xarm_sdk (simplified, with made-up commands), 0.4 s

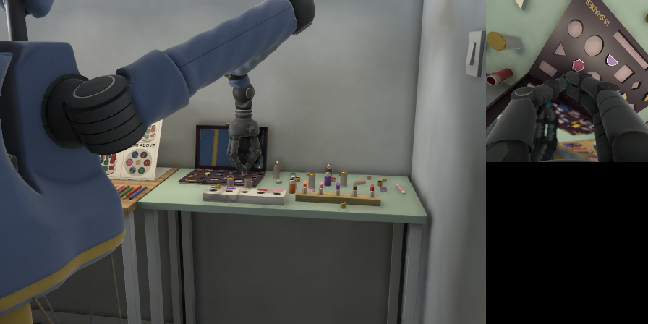R 829 -100 43, 0 0 -100, -77 63 0, 0, tips 0 -12 176, 15 7 178, -15 11 178. Base. Camera -599 -966 459, 83 51 -24, 52 -86 -1
arm.set_servo_cartesian([829.1, -100.2, 42.6, 179.8, 0.1, -129.3])
arm.set_gripper_position(0)
arm.move_thumb(0.0, -12.2, 176.5)
arm.move_index(15.2, 7.3, 177.6)
arm.move_middle(-15.2, 10.8, 177.8)
base.move(0.0, 0.0, 0.0)

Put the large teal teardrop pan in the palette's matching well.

arm.set_servo_cartesian([829.1, -100.3, 34.0, 179.9, 0.2, -129.4])
arm.move_thumb(0.0, -7.9, 174.5)
arm.move_index(15.2, 4.4, 176.1)
arm.move_middle(-15.2, 6.9, 176.1)
